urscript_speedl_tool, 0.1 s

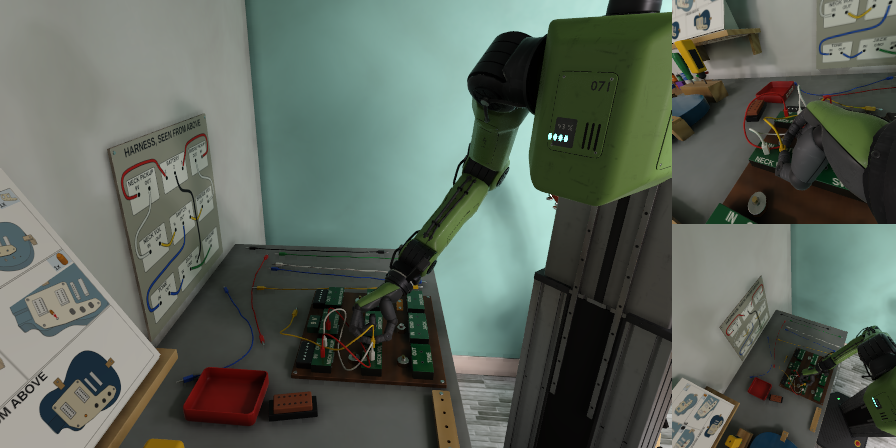R 64 572 724, -4 74 -67, -100 -3 3, 0, tips 16 35 106, 19 54 109, 7 45 63, -10 44 56. Base. Camera 1412, -1 38 92, 100 2 0

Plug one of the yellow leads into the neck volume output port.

speedl(in_tool([-0.014, 0.001, 0.009, -0.01, -0.02, 0.05]), a=5)
rq_move(255)
set_thumb([0.000, 0.000, 0.000])
set_index([0.000, 0.000, 0.000])
set_middle([0.000, 0.000, 0.000])
set_ring([0.000, 0.000, 0.000])
set_base([0.000, 0.000, 0.00])
